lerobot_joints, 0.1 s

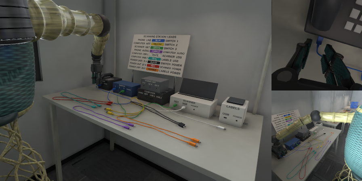R joints 96 -21 52 49 -56 -65 56, 796 362 849, 0 1 -100, 6 -100 -1, 36. Torso joints 683. Base. Camera -67 -806 1188, 73 62 -27, 66 -75 4
{"j1.pos": 96.4, "j2.pos": -20.8, "j3.pos": 52.0, "j4.pos": 48.7, "j5.pos": -56.4, "j6.pos": -65.0, "j7.pos": 56.3, "grip.pos": 32, "t1.pos": 683.1, "forward.pos": 0.0, "left.pos": 0.0, "turn_left.pos": 0.0}

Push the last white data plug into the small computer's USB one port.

{"j1.pos": 102.0, "j2.pos": -16.5, "j3.pos": 52.6, "j4.pos": 60.3, "j5.pos": -56.4, "j6.pos": -62.3, "j7.pos": 63.1, "grip.pos": 32, "t1.pos": 684.1, "forward.pos": 0.0, "left.pos": 0.0, "turn_left.pos": 0.0}
